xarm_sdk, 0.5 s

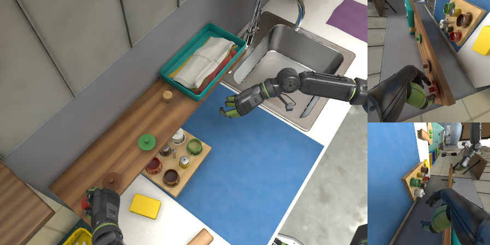R 632 -243 175, 75 3 -66, -4 100 0, 43, tips 15 18 125, 24 75 125, 6 76 125, -10 40 66, -21 39 60. L 726 297 271, 75 25 -62, -32 95 0, 14, tips 15 -27 124, 15 -67 126, 6 -43 74, -10 -40 66, -21 -40 59. Base. Camera 427 283 1038, 29 -38 -88, -79 -61 0
right.set_servo_cartesian([632.2, -242.7, 175.3, 180.0, 48.8, -177.8])
right.set_gripper_position(377)
right.move_thumb(15.0, 17.9, 124.8)
right.move_index(23.6, 75.3, 125.4)
right.move_middle(6.2, 75.7, 125.3)
right.move_ring(-9.8, 40.5, 65.7)
right.move_little(-21.1, 39.4, 59.5)
left.set_servo_cartesian([725.9, 297.2, 270.9, 179.7, 51.9, -161.6])
left.set_gripper_position(121)
left.move_thumb(14.9, -26.6, 124.2)
left.move_index(15.2, -67.2, 125.8)
left.move_middle(5.9, -43.2, 74.5)
left.move_ring(-10.0, -40.0, 66.4)
left.move_little(-20.9, -39.5, 59.1)
base.move(0.0, 0.0, 0.0)

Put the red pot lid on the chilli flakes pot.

right.set_servo_cartesian([632.2, -242.9, 175.3, 179.9, 48.8, -177.8])
right.set_gripper_position(379)
right.move_thumb(15.0, 18.1, 124.8)
right.move_index(23.7, 75.1, 125.4)
right.move_middle(6.3, 76.1, 125.4)
right.move_ring(-9.8, 40.4, 65.1)
right.move_little(-20.8, 39.4, 59.7)
left.set_servo_cartesian([726.6, 297.0, 271.2, 179.7, 52.0, -161.6])
left.set_gripper_position(64)
left.move_thumb(15.1, -30.4, 124.0)
left.move_index(15.1, -60.6, 125.3)
left.move_middle(5.8, -43.3, 74.8)
left.move_ring(-10.0, -40.0, 65.6)
left.move_little(-20.7, -39.1, 59.5)
base.move(0.1, -0.2, 0.0)
